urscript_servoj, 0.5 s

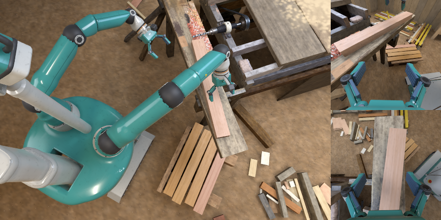R joints 20 42 57 -48 89 -58, 490 -533 818, -33 -40 -86, -73 68 -3, 96. L joints -17 67 53 45 64 78, 593 -162 802, -13 -85 -51, -99 15 0, 96. Torso joints 360. Camera 39 -467 1765, 27 14 -95, 46 -89 0
servoj([0.3443, 0.7366, 0.9933, -0.8310, 1.5532, -1.0148]) # right
rq_move(0) # right
servoj([-0.2881, 1.1704, 0.9266, 0.7771, 1.1207, 1.3592]) # left
rq_move(0) # left
set_torso([0.360])

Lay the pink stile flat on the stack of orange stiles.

servoj([0.3015, 0.8718, 0.8680, -0.8756, 1.7565, -0.8775]) # right
servoj([-0.3379, 1.2266, 0.8385, 0.7286, 1.1062, 1.4369]) # left
